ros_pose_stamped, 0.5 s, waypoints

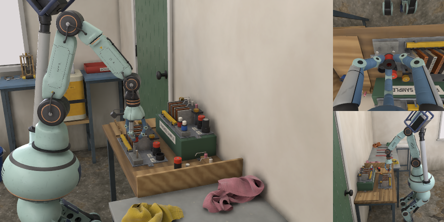R 293 -94 111, 0 -2 -100, 54 84 -1, 23, tips 0 -18 146, 18 10 146, -17 10 147. Base. Camera -87 -1645 782, 31 89 -33, 94 -33 -1
pose: {position: {x: 0.2933, y: -0.0941, z: 0.1106}, orientation: {x: 0.283, y: 0.959, z: -0.008, w: 0.005}}
gripper: {position: 0.0225}
thumb: {thumb_x: 0.0000, thumb_y: -0.0176, thumb_z: 0.1462}
index: {index_x: 0.0176, index_y: 0.0099, index_z: 0.1463}
middle: {middle_x: -0.0171, middle_y: 0.0104, middle_z: 0.1465}
base: {forward: 0.0000, left: 0.0000, turn_left: 0.000}

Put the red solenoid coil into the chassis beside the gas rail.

pose: {position: {x: 0.2883, y: -0.0784, z: 0.0923}, orientation: {x: 0.264, y: 0.964, z: -0.005, w: 0.005}}
gripper: {position: 0.0082}
thumb: {thumb_x: 0.0000, thumb_y: -0.0146, thumb_z: 0.1452}
index: {index_x: 0.0134, index_y: 0.0079, index_z: 0.1442}
middle: {middle_x: -0.0132, middle_y: 0.0063, middle_z: 0.1445}
